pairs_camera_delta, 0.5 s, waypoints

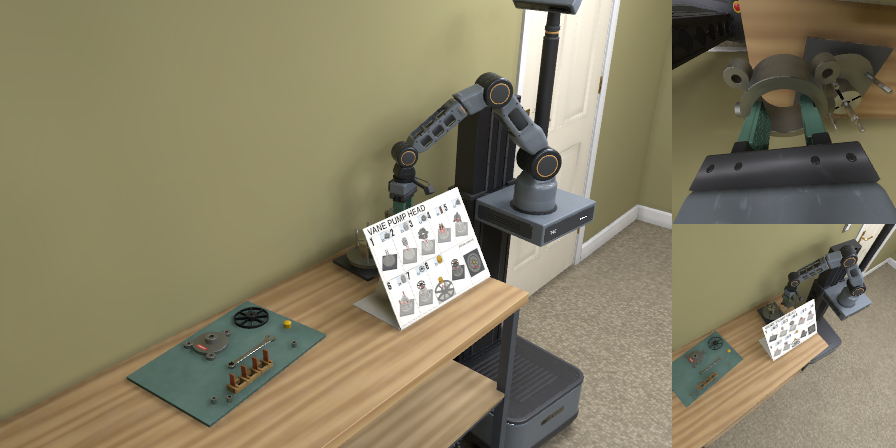R 218 -48 2222, 2 90 43, -54 37 -76, 39. Base. Camera 1097, -2 -90 -43

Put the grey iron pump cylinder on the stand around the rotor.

position x=-21 y=-39 z=-26 rotation rx=-0.1 ry=+8.4 rz=+4.7 grip=+20 | base forward=+0 left=+0 turn_left=+0.0
